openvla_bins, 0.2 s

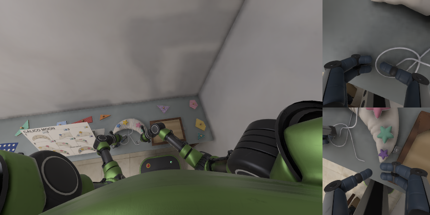R -130 244 909, -24 37 90, 82 -42 39, 15, tips 0 -17 130, 12 16 131, -12 15 131. L -337 294 972, -1 47 88, 81 -52 28, 14, tips 0 15 127, 12 -16 130, -12 -16 130. Base. Head -8 62. Camera 994, 0 -47 -88

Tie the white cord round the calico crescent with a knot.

128 128 128 128 128 128 31 128 128 128 128 128 128 128 128 128 128 128 128 128 128 128 32 128 128 128 128 129 127 128 129 127 128 128 128 128 128
